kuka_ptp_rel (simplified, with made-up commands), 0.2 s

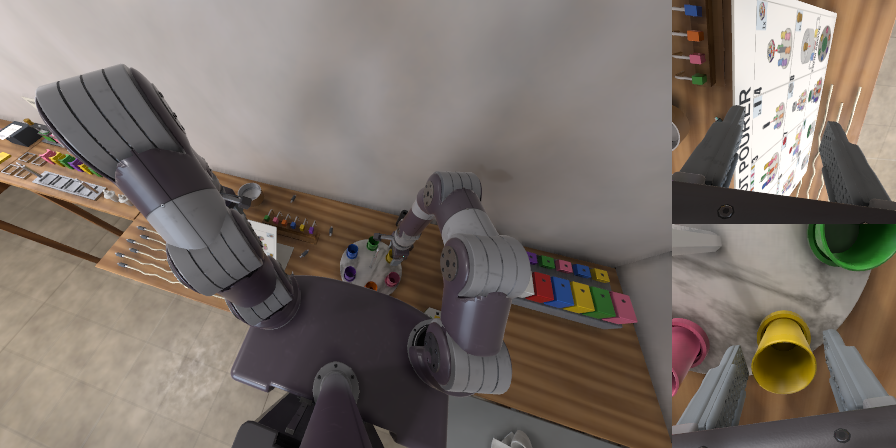R joints -14 48 41 84 0 6 88, 393 -108 65, 1 0 -100, 96 27 1, 62. L joints 52 6 20 124 0 30 33, 235 413 328, 0 0 -100, -100 8 0, 62. Torso joints 879. Base. Camera 5 20 918, 47 14 -87, 29 -96 0

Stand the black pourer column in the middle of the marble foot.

R: PTP_REL {A1 -0.11, A2 -3.34, A3 -0.08, A4 2.45, A5 -0.22, A6 0.98, A7 -0.17}
L: PTP_REL {A1 0.12, A2 -0.08, A3 0.01, A4 0.09, A5 0.05, A6 -0.04, A7 -0.16}
